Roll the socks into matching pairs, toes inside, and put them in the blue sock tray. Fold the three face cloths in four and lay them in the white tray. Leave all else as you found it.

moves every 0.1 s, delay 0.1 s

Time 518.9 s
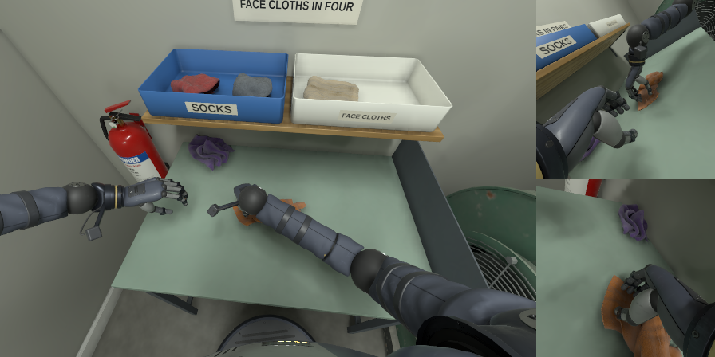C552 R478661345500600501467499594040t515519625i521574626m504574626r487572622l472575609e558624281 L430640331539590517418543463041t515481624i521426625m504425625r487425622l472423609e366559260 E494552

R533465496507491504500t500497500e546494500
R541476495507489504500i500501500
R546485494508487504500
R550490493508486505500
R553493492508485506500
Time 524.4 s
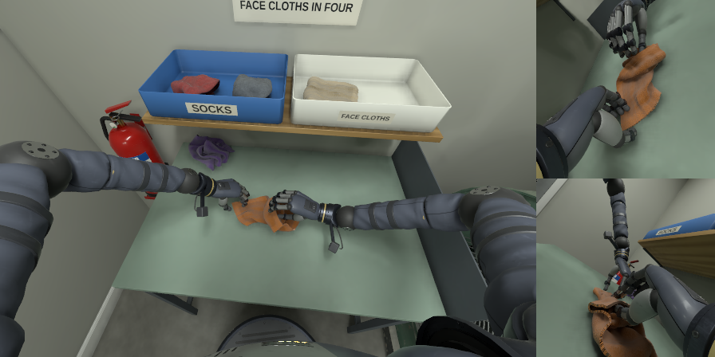C552 R504659337426564521438423517030t515524624i521569625m504569625r487570622l472572609e600589298 L469670350508600503407508463036t515478624i521428625m504427625r487427622l472425609e406566302 E494552

hold
hold
R500502500499499497500e498494505 L500503499500500499500t499501500
R500503500498497494500
R500503500498496490500 L500503499501500498500
R499504499497495488500 L500503500501500498500
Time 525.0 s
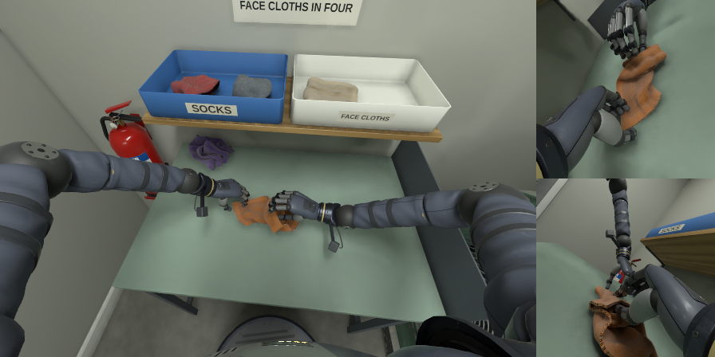C552 R504660336431571517431429516030t515524624i521569625m504569625r487570622l472572609e599586300 L469670350509600504407509463037t515479624i521428625m504427625r487427622l472425609e406567301 E494552

R498503499497495487500
R497502498497496487500 L499504500500500499500
R497501499498497489500
R497501499498498492500
R499500500499499496500
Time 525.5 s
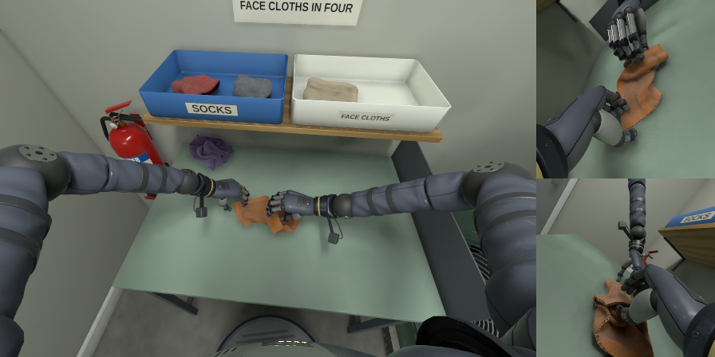C552 R504662336445583510418444514030t515524624i521569625m504569625r487570622l472572609e597578305 L469670350510599504408510463037t515479624i521428625m504427625r487427622l472425609e405567301 E494552

R500500500
hold
hold
hold
hold
R499501501499500495500t500504500i500497500m500496500r500495500l501496500 L501503500t500496500i500503500m500504500r500505500l500504500
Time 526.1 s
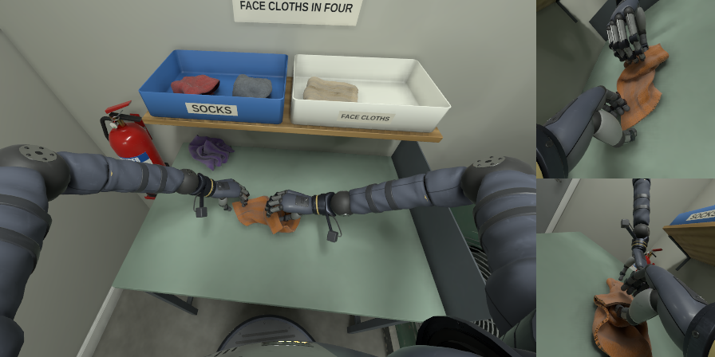C552 R504662335448585509416447514030t515524624i521569625m504569625r487570622l472572609e597577305 L469670350509599504408510463037t515479624i521428625m504427625r487427622l472425609e405567301 E494552

R498502501498500490500i500496500m500495500l501495500 L502503500500500500500t500495500i500504500m500505500
R498502501498500489500t500504500m500495500r500494500l500495500 L503503501500500499500i500504500m500505500r500505500l500505500
R498502500498500492500t500504500i500496500m500495500r500494500l500495500 L503503501501500498500t500495500i500504500m500505500r500506500l500505500
R500501501i500496500m500495500r500495500l500495500 L502502500501500497500t500495500i500504500m500505500r500505500l500505500
R502501500500500501500t500503500m500495500r500494500l500495500 L502503500502500495500i500504500m500505500r500506500l500506500
